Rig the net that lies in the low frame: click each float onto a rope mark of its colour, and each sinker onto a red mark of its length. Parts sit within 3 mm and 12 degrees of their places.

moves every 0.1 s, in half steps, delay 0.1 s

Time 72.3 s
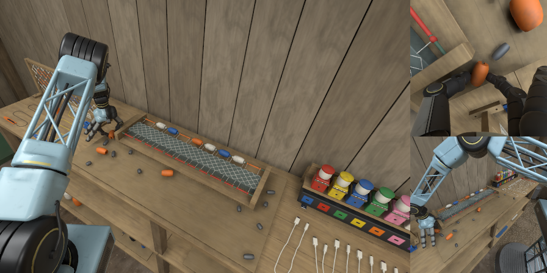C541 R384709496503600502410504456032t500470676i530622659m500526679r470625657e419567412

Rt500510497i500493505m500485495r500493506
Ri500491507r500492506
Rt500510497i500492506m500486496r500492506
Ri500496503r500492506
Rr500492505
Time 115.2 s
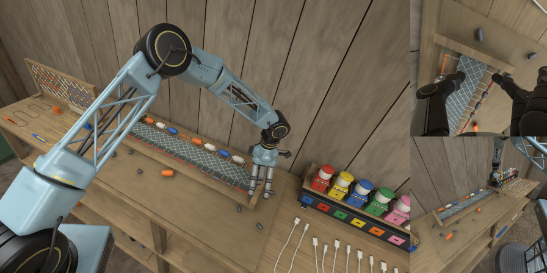C541 R579685410500600503488503401059t500458676i530624657m500540678r470624658e484554386

R601548484501478497500
R577562488501482497500
R545560494502490499500
R520546498
R502526504
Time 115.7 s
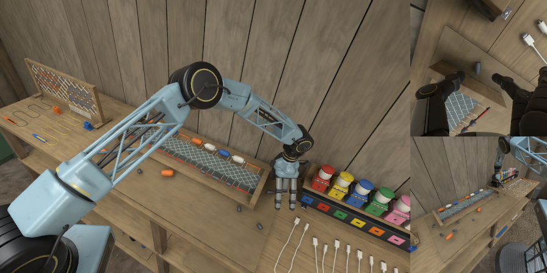C541 R597698407499600503502503400059t500458676i530624657m500540678r470624657e499569382

R498512501501500497500
hold
hold
R498500501
hold
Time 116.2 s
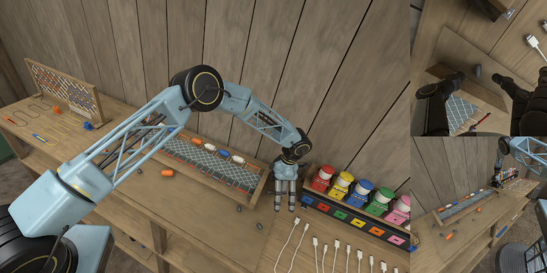C541 R597700408500600503502503400059t500458676i530624657m500540678r470625657e500571383

R498504501t500502500m500499501
R498522501t500506500m500495501
R497542504t500509500m500492500
R499548503t500511500m500489500
R498538501t500512500m500489500
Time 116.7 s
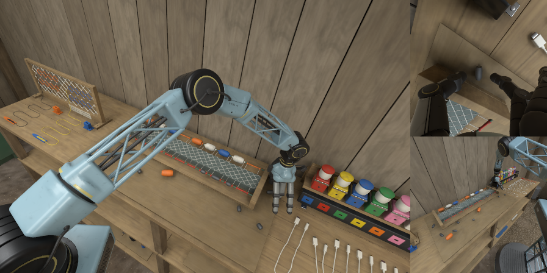C541 R596707408500600503502503400045t500465676i530624657m500533678r470625657e502576383

R500524500t500512500m500488500
R500514500t500512500m500488500
Rt500511500m500488500
Rt500503499i500499501m500495499r500499501
Rt500506498i500495504m500491497r500495505
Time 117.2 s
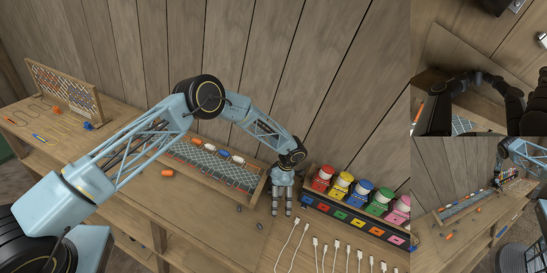C541 R597710408500600503502503400016t500479676i530624657m500519678r470624657e502577384

Rt500508496i500493506m500487494r500493506
Ri500492506m500487495r500493506
Rt500509497i500492506m500487496r500492506
R498496501i500492506r500492506
R498488501i500492505r500492506
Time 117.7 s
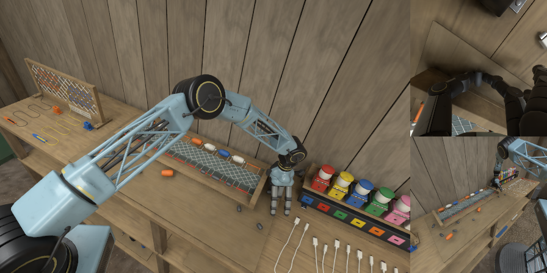C541 R596711408500600503502503400013t500480675i530613665m500517677r470614666e502577384

R498472501i500492505r500492505
R497452499500502500500t500509497i500492505m500487495r500492505e485472501
R485422494500506500500i500492505e470446503
R467404490500514500500i500492504r500494503
R438414486500526500500i500491504
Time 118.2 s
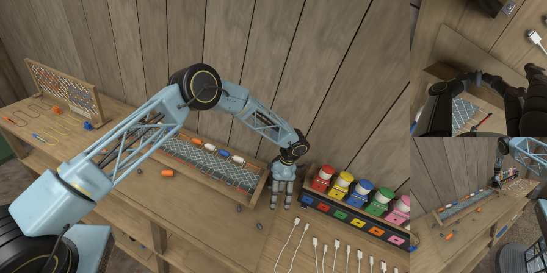C541 R595699407500600503499503400013t500481675i530603672m500517678r470604672e499571384

R414444483500536500500i500493503r500495502
R400474484499540503500r500495502
R398492480498540501500r500495502
R402506478498540501500
R408514482498538501500
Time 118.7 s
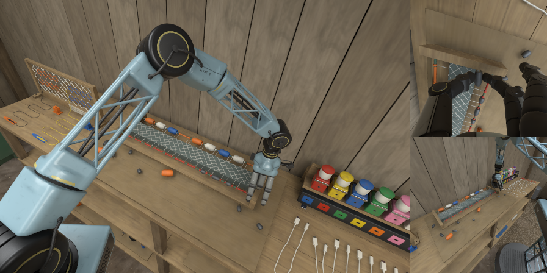C541 R569689402502600504463504407013t500481675i530595676m500517678r470596676e477549387

R432522487498528501500
R457528492499516503500
R480522497499506503500
R495512498
hold
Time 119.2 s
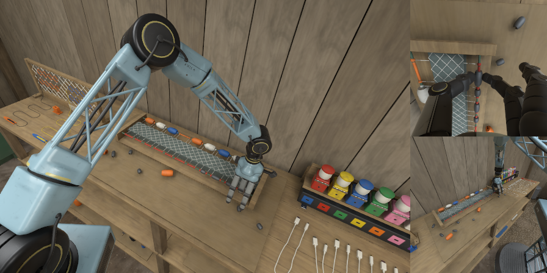C541 R559694400502600503450504413013t500481675i530595676m500517678r470595676e472547389

hold
hold
hold
R502508499t500511496i500502500m500482493r500501500
R502516499500498500500t500521491i500505498m500469484r500504498
R502522499t500529485i500503499m500458474r500503499
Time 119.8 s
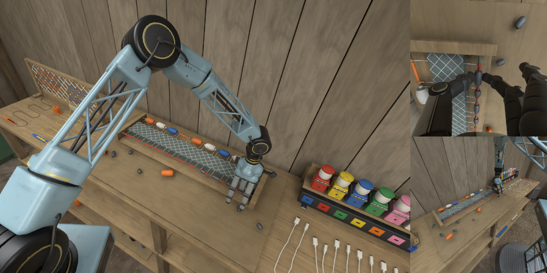C541 R559695400502600503450503413012t500481675i530596676m500516677r470596676e472548390

R501524497500498500500i500499500r500500499
R499524498t500528486m500459476r500498501
R500524500t500527486i500497501r500497501
R499526498t500526487r500498501
R499536498t500528486m500458475
